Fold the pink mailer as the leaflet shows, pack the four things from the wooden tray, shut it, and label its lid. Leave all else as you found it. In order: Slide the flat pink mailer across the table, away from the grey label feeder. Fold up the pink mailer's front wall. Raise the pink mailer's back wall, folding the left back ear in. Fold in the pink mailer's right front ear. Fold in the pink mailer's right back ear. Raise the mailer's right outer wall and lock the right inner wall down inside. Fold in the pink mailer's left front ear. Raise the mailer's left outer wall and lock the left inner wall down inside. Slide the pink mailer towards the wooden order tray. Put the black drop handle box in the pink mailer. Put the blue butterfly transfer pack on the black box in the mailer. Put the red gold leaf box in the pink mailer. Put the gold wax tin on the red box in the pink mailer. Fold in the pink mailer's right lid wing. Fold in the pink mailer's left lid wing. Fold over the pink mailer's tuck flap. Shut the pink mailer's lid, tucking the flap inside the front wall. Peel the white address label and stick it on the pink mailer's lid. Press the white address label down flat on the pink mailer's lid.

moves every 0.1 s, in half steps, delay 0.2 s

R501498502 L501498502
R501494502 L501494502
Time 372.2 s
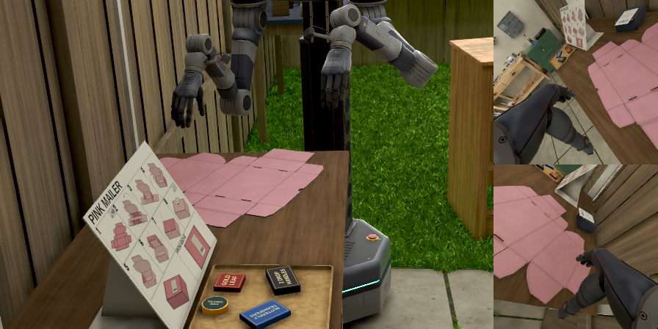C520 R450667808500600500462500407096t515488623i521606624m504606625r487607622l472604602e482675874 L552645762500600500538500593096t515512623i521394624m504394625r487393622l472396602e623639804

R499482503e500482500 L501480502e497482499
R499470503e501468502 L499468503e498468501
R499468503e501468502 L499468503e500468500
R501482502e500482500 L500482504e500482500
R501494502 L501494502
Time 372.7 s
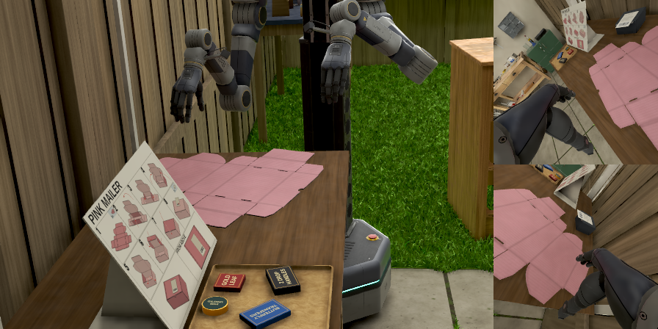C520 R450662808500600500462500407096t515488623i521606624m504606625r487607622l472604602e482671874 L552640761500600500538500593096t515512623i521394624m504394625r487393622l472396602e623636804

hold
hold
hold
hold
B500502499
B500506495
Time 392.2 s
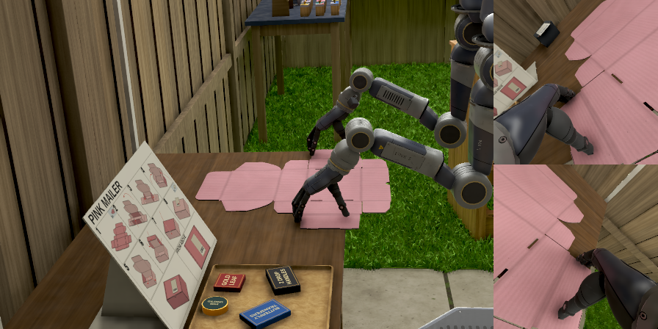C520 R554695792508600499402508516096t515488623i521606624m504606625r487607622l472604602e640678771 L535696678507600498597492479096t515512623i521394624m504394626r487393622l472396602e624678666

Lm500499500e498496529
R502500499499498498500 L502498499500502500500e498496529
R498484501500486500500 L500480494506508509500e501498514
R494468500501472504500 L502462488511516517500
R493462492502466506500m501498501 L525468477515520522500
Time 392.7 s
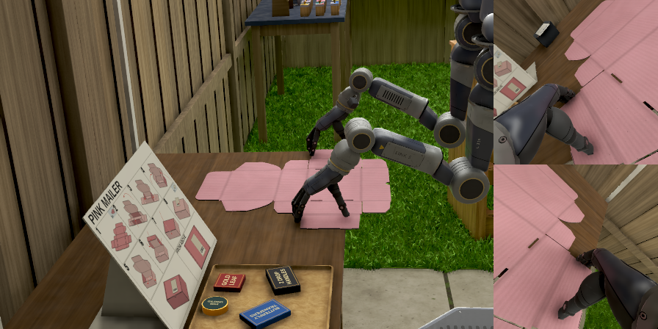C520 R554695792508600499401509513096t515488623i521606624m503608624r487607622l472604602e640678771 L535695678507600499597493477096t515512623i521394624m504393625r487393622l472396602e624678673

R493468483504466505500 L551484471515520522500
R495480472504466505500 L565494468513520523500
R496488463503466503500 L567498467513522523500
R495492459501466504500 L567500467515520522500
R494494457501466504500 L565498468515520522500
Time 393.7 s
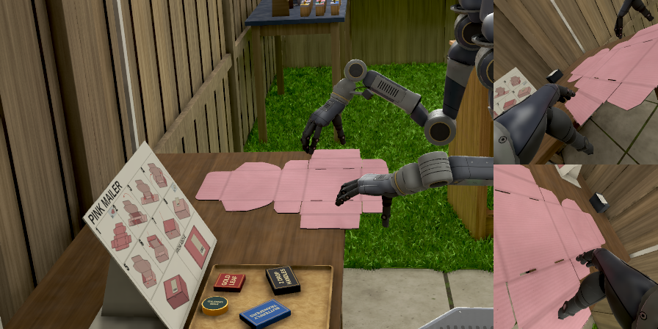C520 R549686776498600507413502451096t515488623i521606624m504607625r487607622l472604602e633676773 L561689663470591529575541448096t515512623i521394624m504393625r487393622l472396602e659676662

R494496457501466504500 L559498475513520523500
R495498461504466505500 L558500477513522523500
R497502460504466505500 L555506483515522522500
R497506458501466504500 L551528504517514521500
R495510461501468504500 L546550525521506520500
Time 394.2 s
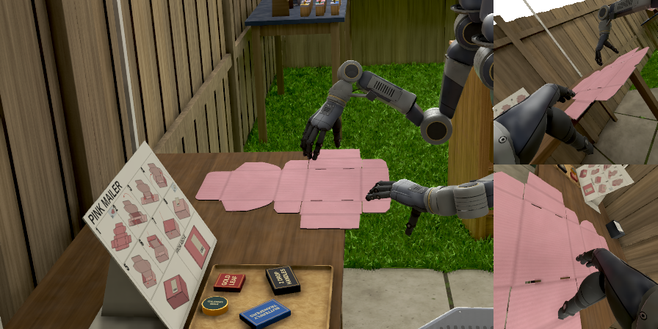C520 R547685765491599509433501426096t515488623i521606624m504607625r487607622l472604602e630675773 L577689657459578547553562443096t515512623i521394624m504393625r487393622l472396602e665674664

R498514462502466506500 L542568541523504519500
R498514462502466506500 L539578551523502519500
R495514461502466506500 L538580554523500519500
R495514461504466505500 L536578554522500517500
R495516461503466503500 L529568562519502516500
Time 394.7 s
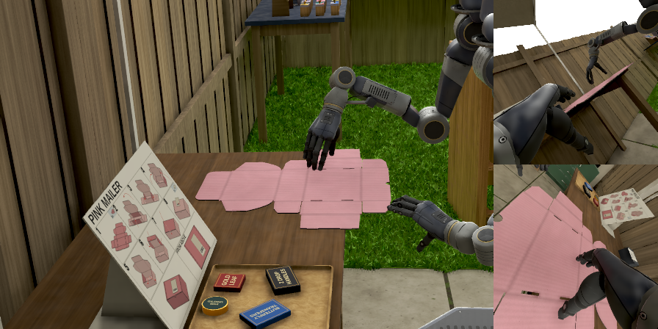C520 R545689754484598507460500408096t515488623i521606624m504607625r487607622l472604602e627674773 L588704666448558563536582455096t515512623i521394624m504393625r487393622l472396602e673671667

R497516465501470504500 L516554569517500515500
R500526478501482504500 L497532581513498512500e496504500
R502536493501494502500 L484514590509498507500
R502542499 L478506597507498506500
R503540501 L476504598507498506500
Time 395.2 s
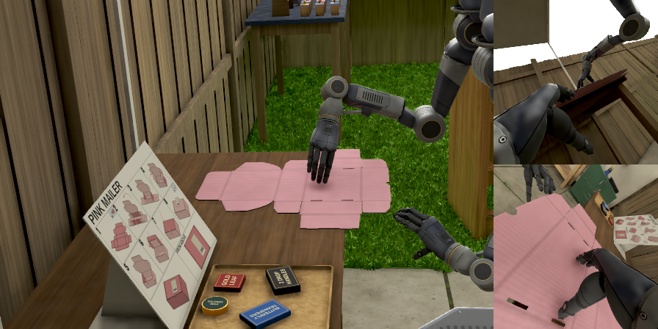C520 R544695745480598506484502401096t515488623i521606624m504607625r487607622l472604602e624673773 L591718686441538571524592470096t515512623i521394624m504393625r487393622l472396602e671672668

R503540503 L473504595507498506500
L472500586506498504500
L482472552500498500500
Rt502501500 L496444517495500493500
Rm501500502 L496432500489502489500m500499500
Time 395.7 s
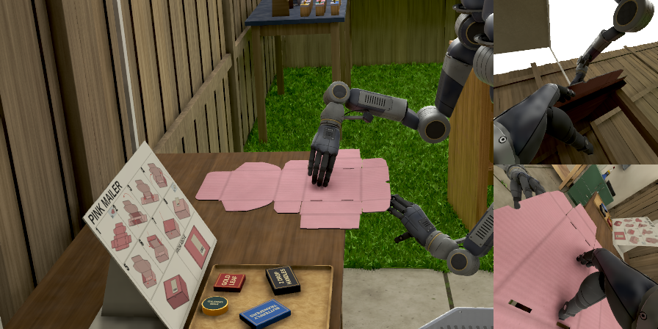C520 R544697745477597502484498401096t514487623i520606624m504606624r487607622l472604602e626674773 L585718711438531572520595476096t515512623i521394624m504394625r487393622l472396602e669672670

Rt503501501i502499501 L488430496482502486500
Rt503502501 L479436495478500483500m501498500
L471444496476500482500m500499500r500496499l500494497
Rt503503501 L466454496475500480500l499494496
Ri502499501m501501502 L464462497475498480500r499495498l498494496
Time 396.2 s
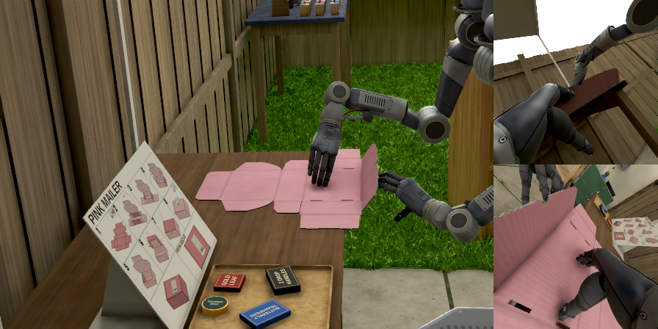C520 R544697745477597502484498401096t514486622i520606624m504606625r487607622l472604602e626674773 L583702711444550566533587463096t515512623i521394624m504393625r488396622l473400605e682664671

Rt504503501 L465470499475498480500r499494498l498495497
L463476499475498480500r498492498
Rt504504501i502499500 L463484499474496482500r497490498l499499499
L464488501473494485500r497490498
L467492502473494485500m500501500r496492498
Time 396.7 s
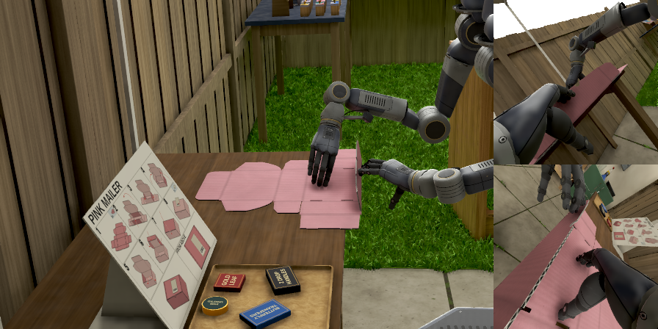C520 R544697745476597502484498401096t514486622i521605624m504606625r487607622l472604602e626674773 L576694710455574551548568444096t515512623i521394624m504393625r489396622l472394601e684664664

L467496502471494486500l500499499
Rt504505502 L467500502471496486500
Rt505506502i502501500 L468504502471496486500r497497498
L473506502473496487500r498499499
Rt505505501 L479508502480496488500r499501500
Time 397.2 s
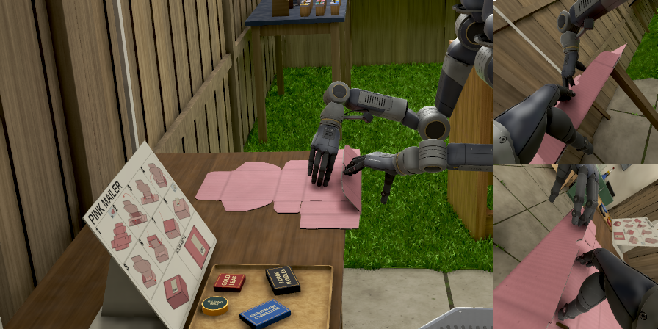C520 R544697745476597502484498401096t514486622i521605624m504606625r487607622l472604602e626674773 L569692710463589527558545432096t515512623i521394624m504394625r487389621l473399604e675669662

Rm500501502 L487510499488496492500m499499500r500502501
L490514497m498497500r501503501
Lr501503501
Ri501499501 Lm497496500r501504501
hold
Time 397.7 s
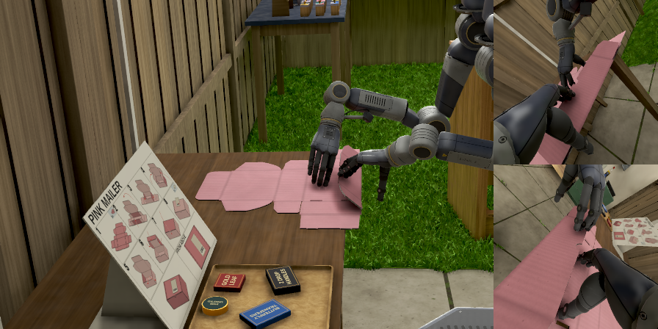C520 R544697746476597502484499401096t514488622i522607624m504607625r487607622l472604602e626674773 L567692710467593516561534429096t515512623i521394624m506396625r486390620l473399604e668673662

Ri501498501 Lm496495501r501504501
Rm500499502
Rt506504501m500499501 Lm495494500r501504502
L490516497r501504502
Ri500497501 Lm495493499
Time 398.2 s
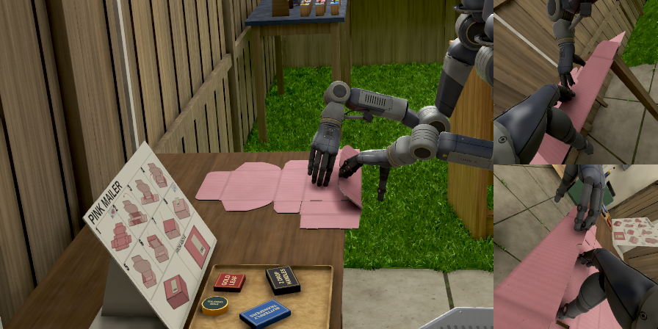C520 R544697746476597502484499401096t514488622i522607624m504607625r487607622l472604602e626674773 L567692710467593516561534429096t515512623i521394624m505396626r487392621l473399604e668673662

hold
Rm501498502 Lr501504501
Rt507504501 L494516496500500496500
L500514496508500499500m495494499
L507508495515502500500
Ri501496501 L512502493516506498500m497496500r501505501
